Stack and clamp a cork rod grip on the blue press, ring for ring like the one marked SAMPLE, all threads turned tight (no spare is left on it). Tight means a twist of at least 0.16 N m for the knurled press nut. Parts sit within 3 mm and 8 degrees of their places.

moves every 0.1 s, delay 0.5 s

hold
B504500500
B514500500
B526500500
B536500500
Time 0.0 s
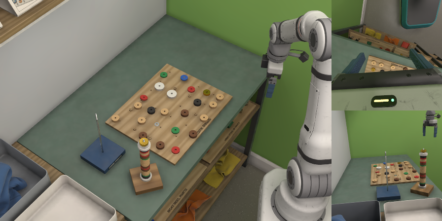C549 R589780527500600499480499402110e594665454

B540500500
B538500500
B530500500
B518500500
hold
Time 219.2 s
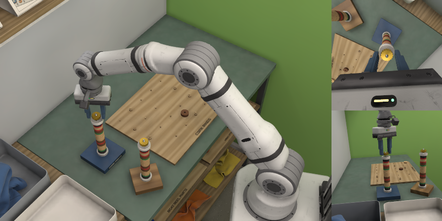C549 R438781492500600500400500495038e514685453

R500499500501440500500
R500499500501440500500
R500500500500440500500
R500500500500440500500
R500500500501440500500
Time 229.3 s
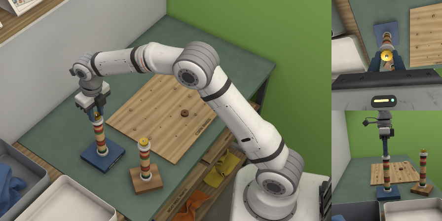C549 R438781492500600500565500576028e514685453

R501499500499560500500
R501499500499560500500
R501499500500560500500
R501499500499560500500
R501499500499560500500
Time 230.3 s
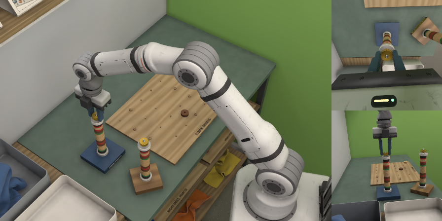C549 R438781492500600500578500438028e514685453

R501499500499560500500
R501499500499560500500
R501499500499560500500
R501499500499560500500
R501499500499560501500
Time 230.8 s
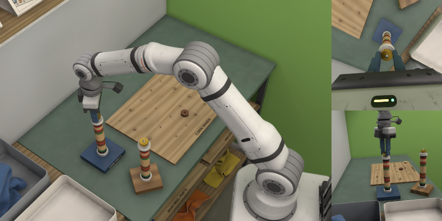C549 R438782492500600500486500401028e514685453

R501499500499560501500
R501499500499560501500
R501499500499560501500
R501499500499560501500
R501499500499560501500
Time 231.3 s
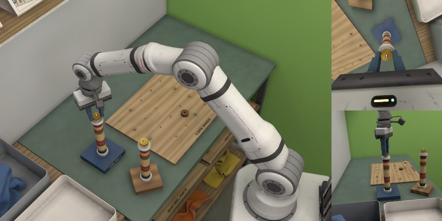C549 R438782492501600501408501461028e514685453

R501499500499560500500
R501499500499560500500
R501499500499560500500
R500499500499560500500
R500499500500547500500
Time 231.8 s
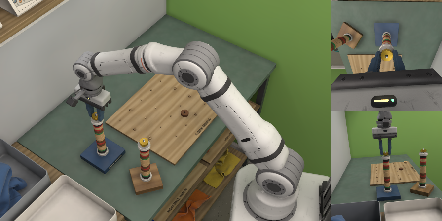C549 R438782492500600500420500560028e514685453

R500498500500525500500
hold
hold
hold
hold
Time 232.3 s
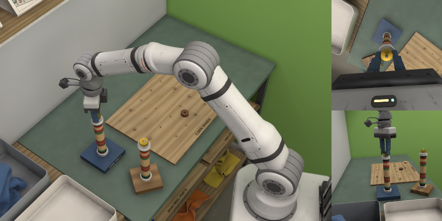C549 R438782492500600500510500600028e514685453

hold
R501497500
hold
hold
R501497500500500500510
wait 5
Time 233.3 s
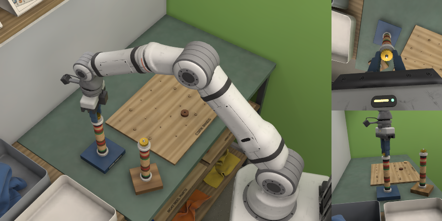C549 R438782492500600500522500598028e514685453

R501501500500488500500
R501500500500466500500
R500500500500448500500
R500500500500441500500
R500500500501440500500
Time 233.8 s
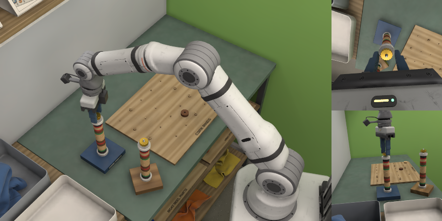C549 R438781492500600500522500598038e514685453

R500500500501440500500
R500499500501440500500
R500500500500440500500
R501500500500440500500
R501500500501441500500
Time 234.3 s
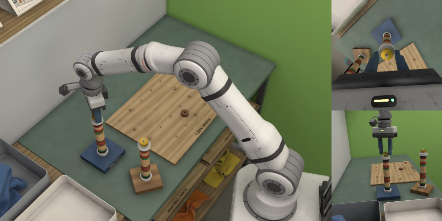C549 R438781492500600500453500588038e514685453

R500499500501441500500
R500499500501440500500
R500500500500440500500
R500500500500440500500
R500500500501440500500
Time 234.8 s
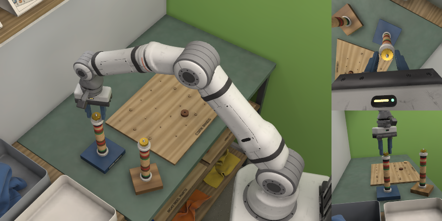C549 R438781492500600500400500505038e514685453

R500500500501440500500
R501500499501440500500
R500499500501440500500
R500499500501440500500
R500499500501440500500
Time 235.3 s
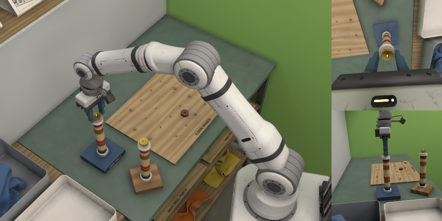C549 R438781492500600499444499417038e514685453

R501500500500440500500
R500500500500440500500
R500500500501441500500
R500500500501441500500
R501500500501440500500
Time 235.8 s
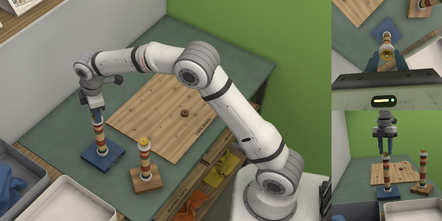C549 R438781492500600500543500410038e514685453

R500500500501440500500
R500500500501440500500
R500499499500440500500
R500499500500452500500
R500500500500475500500
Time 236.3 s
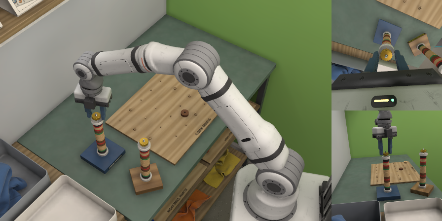C549 R438781492500600500600500491038e514685453

R500500500
hold
R501499500500500500462
hold
hold
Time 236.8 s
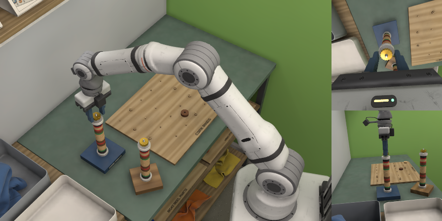C549 R438781492500600500567500574038e514685453

R500500500
hold
hold
R500500501500512500500
R500500501500534500500
R501500501500552500500
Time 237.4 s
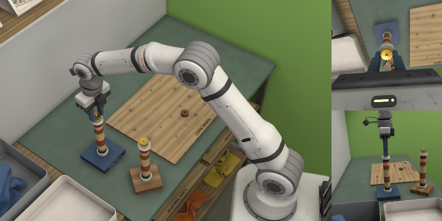C549 R438781492500600500565500576029e514685453

R501500501499560500500
R501500501499561500500
R501500501499561500500
R501500501500560500500
R502500501500560500500
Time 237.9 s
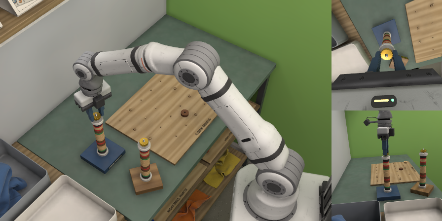C549 R438781492500600500584500554028e514685453

R502500501500561500500
R502500501499561500500
R502500501499553500500
R503500501500538499500
R503500501500526499500
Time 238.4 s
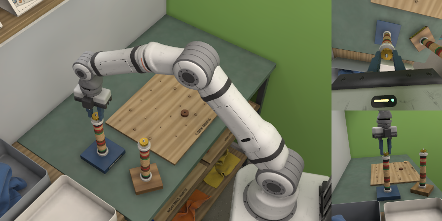C549 R438781492500600500590500456028e514685453

R503500500500521499500
R503500500499520499500
R503500500499520499500
R503500500499529499500
R503500500499543499500
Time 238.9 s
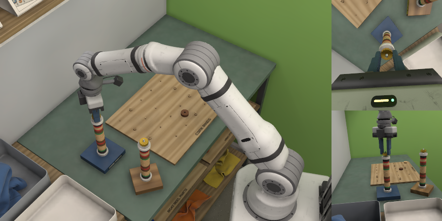C549 R437781492499600500530500405028e514685453

R503500500499555499500
R503500500499560500500
R503500500499561500500
R502500499499560500500
R502500499499560500500
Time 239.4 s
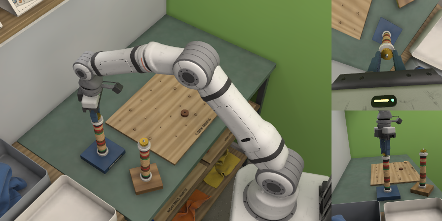C549 R437781492500600500485500401028e514685453

R502499499498560500500
R502499499498561500500
R502499499498561500500
R501499499499561500500
R501499499499560500500
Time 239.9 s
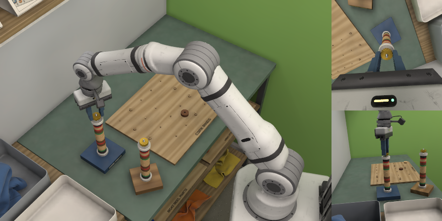C549 R438781492500600501408500460028e514685453

R501499499499560500500
R501499499499560500500
R501499499499560500500
R501499500499560500500
R501499500499548500500
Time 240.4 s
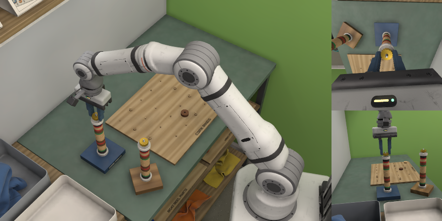C549 R438781492500600500414500550028e514685453

R500499500499526500500
hold
hold
R500499500500500500500
hold
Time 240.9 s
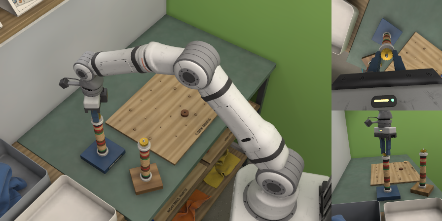C549 R438781492500600500509500600028e514685453

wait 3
R500500500
hold
hold
R500501500500500500510
R500502500500496500500
R500502500500477500500
R500500500500456500500
R501499500500444500500
R501500500501442500500
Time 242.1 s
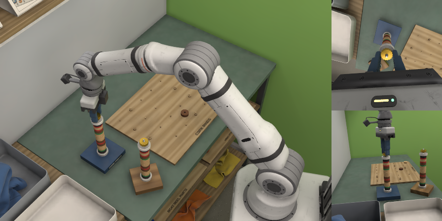C549 R438781492500600500522500598028e514685453

R500500500501441500500
R500500500501441500500
R500499500500441500500
R500500500500441500500
R500499500500441500500
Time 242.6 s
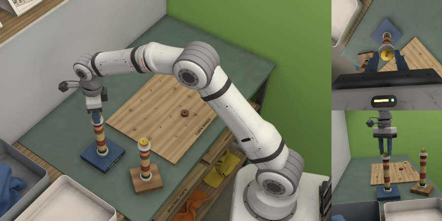C549 R438782492500600500473500596038e514685453

R500500500501441500500
R501500500501441500500
R501500500501441500500
R500499500500441500500
R500499500500441500500
